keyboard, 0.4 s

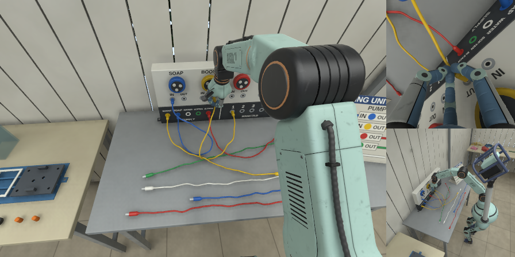R 104 513 601, -2 97 23, -26 -23 94, 0, tips 0 -7 147, 11 2 147, -5 1 147. Base. Head -6 49. Camera 676, 0 75 66, 100 0 0

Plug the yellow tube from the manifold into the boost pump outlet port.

> a1 w11 z29 thumb 0 1 -1 index -1 -1 -2 middle 1 0 -2
